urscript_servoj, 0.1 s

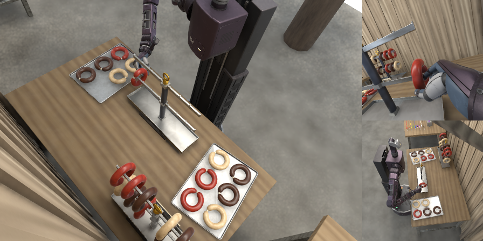R joints -1 72 -59 122 65 25 38, 310 -113 159, 11 91 -40, 97 -1 24, 10, tips 11 23 104, 13 54 105, 5 38 53, -9 36 47, -19 35 42. Torso joints 708. Base. Camera 693 633 1158, -35 -37 -86, -85 52 12
servoj([-0.0158, 1.2515, -1.0383, 2.1262, 1.1285, 0.4365, 0.6592])
rq_move(222)
set_thumb([0.011, 0.023, 0.104])
set_index([0.013, 0.054, 0.105])
set_middle([0.005, 0.038, 0.053])
set_ring([-0.009, 0.036, 0.047])
set_little([-0.019, 0.035, 0.042])
set_torso([0.708])
set_base([0.000, 0.000, 0.0000])

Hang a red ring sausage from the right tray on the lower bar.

servoj([-0.1060, 1.1328, -0.9535, 2.1920, 1.3499, 0.3394, 0.3357])
rq_move(255)
set_thumb([0.012, 0.041, 0.098])
set_index([0.015, 0.037, 0.099])
set_little([-0.018, 0.035, 0.042])
set_base([0.000, 0.000, -0.0001])
